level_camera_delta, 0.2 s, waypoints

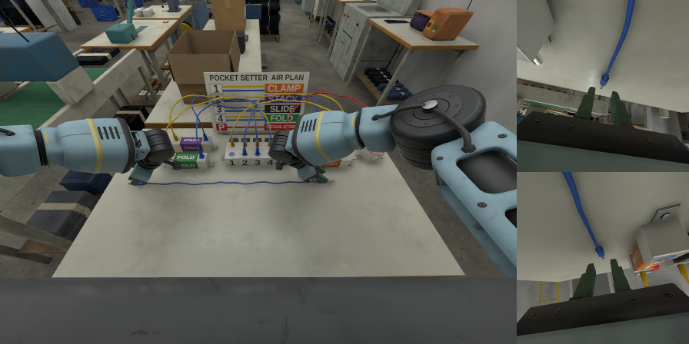R 225 493 370, 74 67 0, -1 0 100, 28. L -420 494 358, -68 73 0, 1 1 -100, 28. Base. Head 0 52. Camera 1337, 0 79 62, 100 0 0

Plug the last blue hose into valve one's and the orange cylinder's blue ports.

R500528501 L500527501500501500500 B500500500 E501499
